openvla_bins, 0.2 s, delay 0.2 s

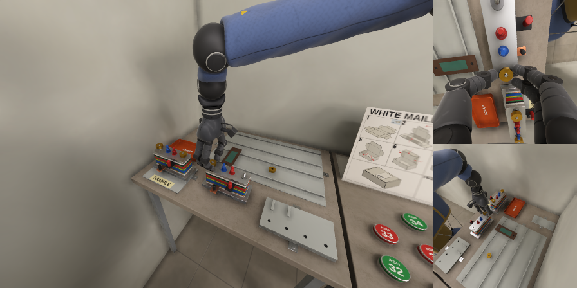R -13 59 552, 0 83 56, -61 44 -65, 28, tips 0 -26 176, 15 25 178, -15 25 178. Base. Head 7 34. Camera 471, 0 -83 -56

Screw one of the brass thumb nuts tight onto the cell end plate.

121 122 136 128 128 128 48 128 128 128 128 128 128 128 128 128 128 128 128 128 128
